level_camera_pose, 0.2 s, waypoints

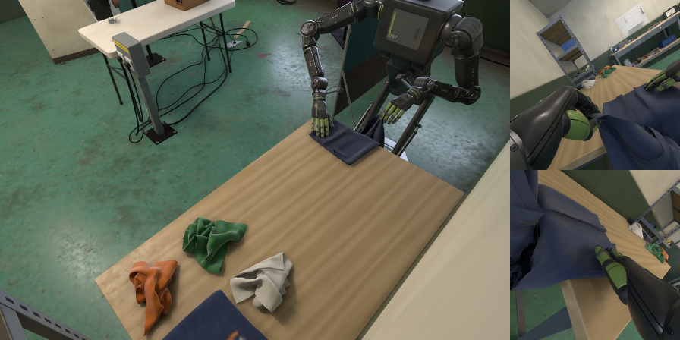R 287 1078 1191, 0 98 -20, -3 -20 -98, 30, tips 56 104 75, 27 143 97, 4 154 101, -18 145 97, -40 123 85. L 539 941 1093, -49 83 -27, 62 55 57, 0, tips 17 -48 121, 21 -59 125, 4 -55 125, -13 -51 122, -27 -53 109. Base. Camera 1849, -3 76 65, 100 5 0
R572770548500598480497480402030t500500500i500500500m500500500r500500500l500500500 L635735523451583473562555557000t500500500i500500500m500500500r500500500l500500500 B500500500

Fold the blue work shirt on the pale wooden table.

R572771549500599483497483401015i499499501m500492508r501500501 L635742524447579469558561554000t502480488i499518493m501509495
